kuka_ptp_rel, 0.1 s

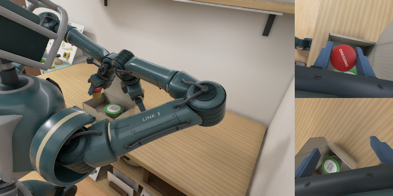R joints 121 44 -96 129 -92 86 -53, 408 -138 185, 48 -1 -88, -60 -73 -32, 103. L joints 123 12 -116 102 -67 101 -13, 394 118 132, 0 55 -83, 100 0 -1, 44. Torso joints 270. Base. Camera -145 -535 597, 72 47 -51, 59 -81 8

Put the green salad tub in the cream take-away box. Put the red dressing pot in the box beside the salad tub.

R: PTP_REL {A1 -0.23, A2 2.20, A3 0.26, A4 -1.07, A5 1.85, A6 -2.77, A7 6.98}
L: PTP_REL {A1 -0.09, A2 -0.10, A3 0.00, A4 -0.13, A5 -0.03, A6 0.03, A7 -0.03}
L: GRIP(39.2)
